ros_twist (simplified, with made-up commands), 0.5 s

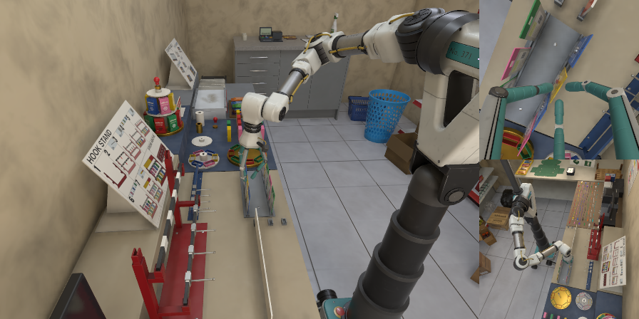R 451 -335 113, 7 0 -100, 100 0 7, 24, tips 0 -18 199, 16 9 200, -16 9 200. Base. Camera 531 526 760, -5 -83 -55, -100 6 0

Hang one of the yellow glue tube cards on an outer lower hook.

twist: {linear: {x: 0.002, y: 0.001, z: -0.013}, angular: {x: 0.00, y: -0.02, z: 0.00}}
gripper: {position: 0.006}
thumb: {thumb_x: 0.000, thumb_y: 0.017, thumb_z: 0.000}
index: {index_x: -0.016, index_y: -0.009, index_z: 0.000}
middle: {middle_x: 0.012, middle_y: -0.006, middle_z: 0.000}
cmd_vel: {linear: {x: 0.000, y: 0.000}, angular: {z: 0.000}}
